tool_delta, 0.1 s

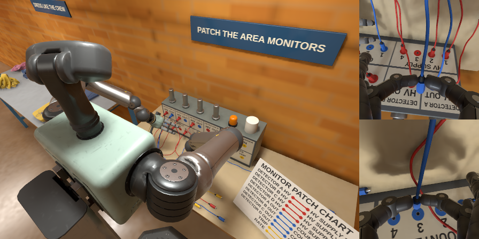R 46 1015 807, 23 81 54, -83 -13 54, 8, tips 0 -17 128, 23 76 146, 0 9 132, -23 77 145. L -170 869 895, 38 82 44, -81 6 59, 8, tips 0 17 131, 23 -77 146, 0 -9 132, -23 -86 142. Base. Camera 1071, -6 68 73, 100 9 0

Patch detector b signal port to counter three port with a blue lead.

R484499504498500498492t500510494i500501499m500486491r500500500 L500500500500500500492t500489494i500500500m500517488r500499499 B500500500
